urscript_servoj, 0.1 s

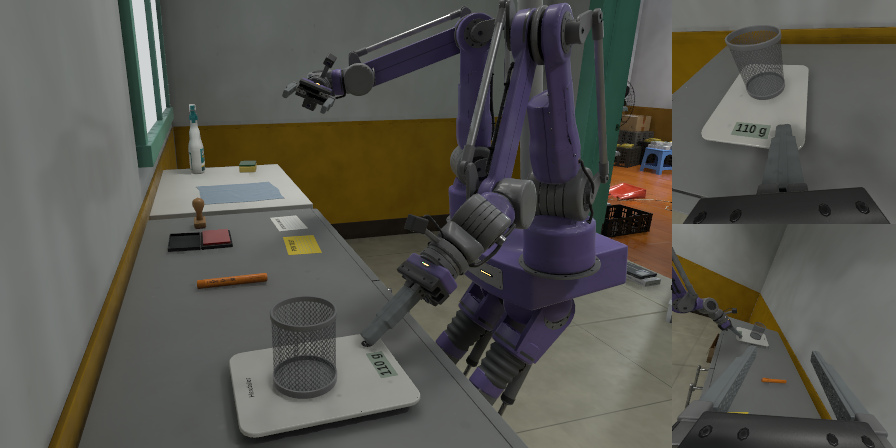R joints 17 -3 103 86 84 61, 444 -76 1179, 39 91 -12, 87 -32 37, 80. L joints 35 18 143 37 35 140, 465 451 882, 79 19 -58, 23 -97 0, 0. Torso joints 279. Camera 681 1048 1246, -25 -92 -30, -96 26 0
servoj([0.3035, -0.0529, 1.7961, 1.5047, 1.4630, 1.0635]) # right
rq_move(0) # right
servoj([0.6186, 0.3120, 2.4876, 0.6484, 0.6184, 2.4348]) # left
rq_move(255) # left
set_torso([0.279])

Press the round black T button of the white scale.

servoj([0.3053, -0.0540, 1.7943, 1.5055, 1.4648, 1.0628]) # right
servoj([0.6193, 0.2588, 2.4201, 0.6383, 0.6259, 2.4406]) # left
